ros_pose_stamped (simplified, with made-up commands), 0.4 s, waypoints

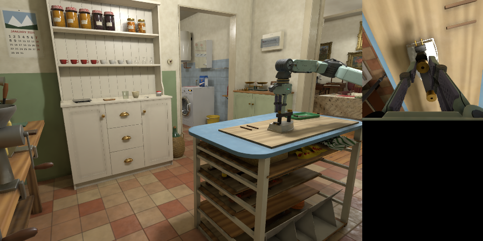R 761 106 917, 0 0 -100, 71 -70 0, 25. Base. Camera 698 1400 1129, 47 -86 -22, -88 -48 -3
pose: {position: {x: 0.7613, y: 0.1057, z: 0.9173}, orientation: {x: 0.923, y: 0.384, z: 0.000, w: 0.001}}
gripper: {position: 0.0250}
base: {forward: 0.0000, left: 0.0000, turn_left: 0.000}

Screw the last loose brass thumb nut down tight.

pose: {position: {x: 0.7623, y: 0.1055, z: 0.9172}, orientation: {x: 0.997, y: -0.075, z: 0.003, w: 0.004}}
gripper: {position: 0.0164}
base: {forward: 0.0001, left: 0.0001, turn_left: 0.000}
